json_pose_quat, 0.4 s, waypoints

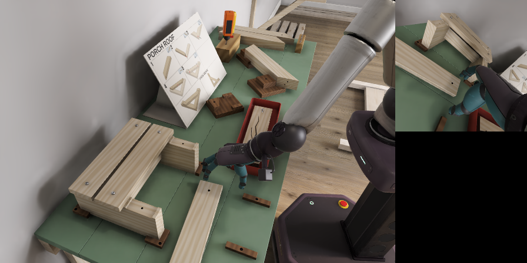R 557 164 73, 9 -3 -100, 96 -26 10, 85, tips 15 -3 124, 24 97 126, 6 97 125, -10 40 66, -22 39 60. Base. Camera 608 679 721, 3 -74 -67, -100 -5 0
{"arm": {"position": [0.557, 0.164, 0.073], "rotation": [0.040, 0.794, 0.606, 0.027], "gripper": 0.085, "thumb": [0.015, -0.003, 0.124], "index": [0.024, 0.097, 0.126], "middle": [0.006, 0.097, 0.125], "ring": [-0.010, 0.040, 0.066], "little": [-0.022, 0.039, 0.060]}, "base": [0.000, 0.000, 0.000]}

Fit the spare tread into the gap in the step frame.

{"arm": {"position": [0.614, 0.282, 0.060], "rotation": [0.028, 0.789, 0.613, 0.020], "gripper": 0.086}}
